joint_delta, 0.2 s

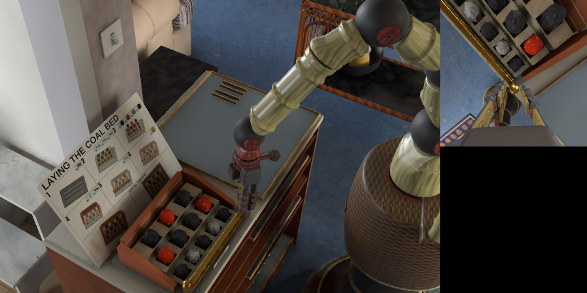R joints -21 9 36 100 -1 34 -17, 493 179 91, 1 0 -100, 62 -78 1, 33. Torso joints 219. Base. Camera 297 1135 1369, 18 -65 -73, -96 -28 1

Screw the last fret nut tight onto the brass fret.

R501503498498501506204500 B500500500
